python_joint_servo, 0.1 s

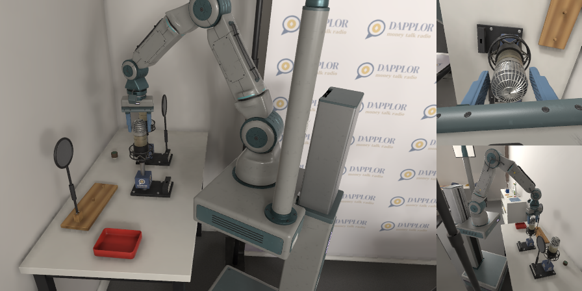R joints -6 24 -2 109 2 47 55, 528 41 280, 0 1 -100, 78 62 1, 59. Torso joints 591. Base. Camera -245 837 786, 42 -78 -47, -87 -50 4
arm.servo_j([-0.109, 0.415, -0.032, 1.906, 0.029, 0.819, 0.960])
arm.gripper.move(0.059)
torso.move(0.591)
base.move(0.000, 0.000, 0.000)

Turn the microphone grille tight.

arm.servo_j([0.008, 0.416, 0.111, 1.909, -0.045, 0.815, 0.553])
